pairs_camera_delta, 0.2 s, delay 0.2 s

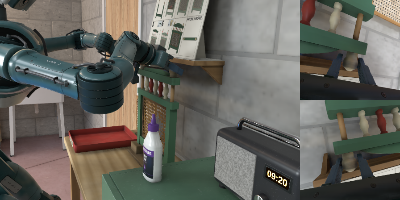R 84 -98 957, 72 30 63, -61 -17 78, 35. L -24 -154 1206, 72 31 62, -59 -18 78, 36. Base. Camera 499, 3 -98 -20

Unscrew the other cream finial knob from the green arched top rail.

R: position x=+1 y=+1 z=-2 rotation rx=+0.0 ry=+1.5 rz=-0.1 grip=+9 | L: position x=-1 y=+0 z=+3 rotation rx=+0.3 ry=+1.6 rz=+0.0 grip=-2 | base forward=+0 left=+0 turn_left=+0.0
